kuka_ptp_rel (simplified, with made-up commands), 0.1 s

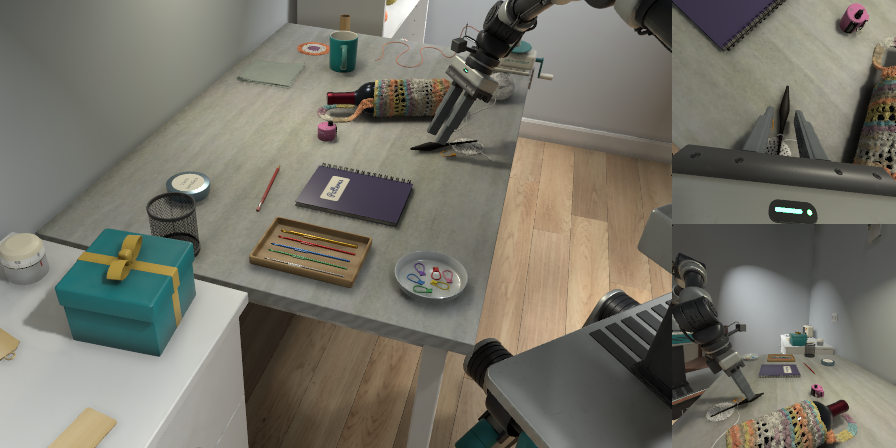R joints 90 65 -11 63 44 59 68, 73 -654 41, 43 -7 -90, -15 -99 0, 36. Torso joints 168. Camera 886 385 728, -38 -71 -59, -89 45 4

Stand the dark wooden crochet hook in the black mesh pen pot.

PTP_REL {A1 -0.11, A2 0.63, A3 0.10, A4 -0.45, A5 0.09, A6 -0.27, A7 0.07}
